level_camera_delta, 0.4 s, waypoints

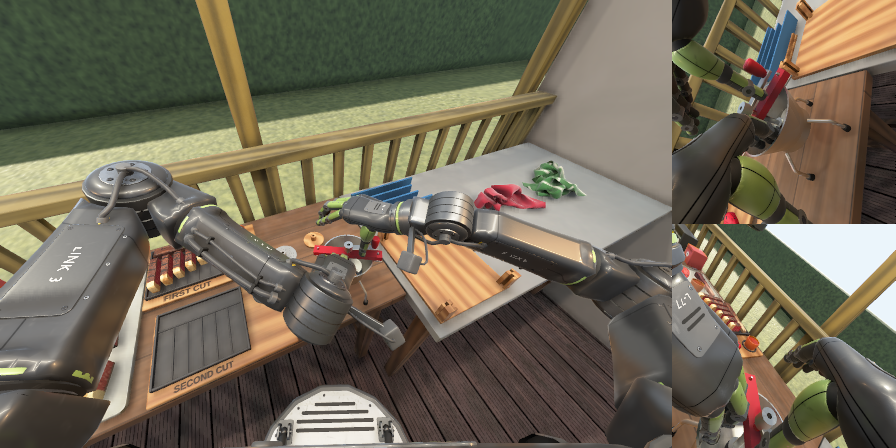R 13 379 328, -37 90 22, -79 -43 44, 96, tips 15 -12 123, 21 104 125, 4 107 125, -13 107 122, -27 103 103. L -7 449 231, -20 97 13, -39 4 -92, 96, tips 15 12 123, 21 -104 125, 4 -106 125, -13 -106 121, -28 -104 102. Base. Camera 560, 0 72 69, 100 0 0

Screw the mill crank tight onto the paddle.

R466499549500500500500t500500500i500502500m500500500r500500500l500501499 L500501501t500500500i500498500m500500500r500500500l500500500
